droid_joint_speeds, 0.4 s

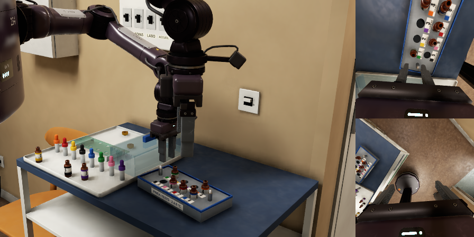R joints 135 33 -130 99 -72 34 148, 506 -201 355, 0 0 -100, 0 -100 0, 110. L joints 87 52 -111 90 -67 -2 86, 491 301 100, 0 0 -100, -67 -75 0, 33. Torso joints 895. Base. Camera 452 -897 620, 6 95 -31, 100 -5 2

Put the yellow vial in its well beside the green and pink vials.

[0.00, 0.00, 0.00, -0.01, 0.00, 0.01, -0.01, 0.00, 0.06, 0.76, 0.00, 0.71, -0.09, -0.21, -0.10, 0.70, -0.001, 0.000, 0.000, 0.000]
